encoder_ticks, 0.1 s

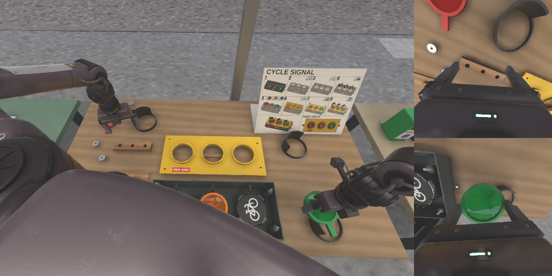R joints 94 54 -119 116 -66 -9 -67, 388 -229 148, 0 -1 -100, 60 -80 1, 99. L joints 86 86 -119 82 -57 3 -47, 352 569 97, 0 1 -100, 71 -70 -1, 110. Torso joints 845. Base. Camera 116 34 742, 47 25 -85, 47 -88 0
3122,2661,692,3369,1298,1946,1288,99,3026,3023,699,2986,1395,2086,1516,110,845,0,0,2048

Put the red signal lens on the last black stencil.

3123,2657,693,3373,1295,1945,1295,93,3024,3023,697,2982,1398,2090,1513,110,845,-3,11,2043
